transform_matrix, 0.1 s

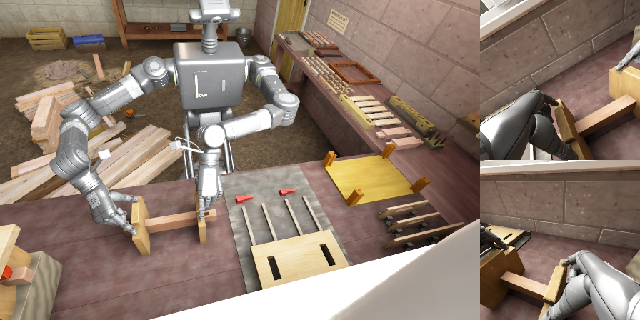R 584 -325 147, -1 59 -81, 100 1 -1, 70, tips 15 -12 123, 15 103 124, 6 43 73, -10 41 63, -22 40 57. L 582 -125 152, 0 -19 -98, -100 2 -1, 66, tips 15 8 124, 15 -101 125, 6 -43 72, -10 -41 62, -22 -39 56. Base. Camera 983 -146 792, -64 22 -73, 24 97 8
right matrix: -0.003 1.000 -0.011 0.584 0.808 0.009 0.589 -0.325 0.589 -0.007 -0.808 0.147; gripper: 0.070; thumb: 0.015 -0.012 0.123; index: 0.015 0.103 0.124; middle: 0.006 0.043 0.073; ring: -0.010 0.041 0.063; little: -0.022 0.040 0.057
left matrix: -0.017 -1.000 0.005 0.582 -0.981 0.016 -0.193 -0.125 0.193 -0.008 -0.981 0.152; gripper: 0.066; thumb: 0.015 0.008 0.124; index: 0.015 -0.101 0.125; middle: 0.006 -0.043 0.072; ring: -0.010 -0.041 0.062; little: -0.022 -0.039 0.056
base: 0.000 0.000 0.000

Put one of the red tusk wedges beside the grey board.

right matrix: -0.003 1.000 -0.011 0.584 0.808 0.009 0.589 -0.324 0.589 -0.007 -0.808 0.147; gripper: 0.065; thumb: 0.015 -0.008 0.125; index: 0.015 0.103 0.125; middle: 0.006 0.043 0.074; ring: -0.010 0.041 0.065; little: -0.022 0.040 0.058
left matrix: -0.018 -1.000 0.005 0.582 -0.981 0.016 -0.193 -0.125 0.193 -0.008 -0.981 0.152; index: 0.015 -0.101 0.126; middle: 0.006 -0.044 0.074; ring: -0.010 -0.041 0.065; little: -0.021 -0.039 0.059
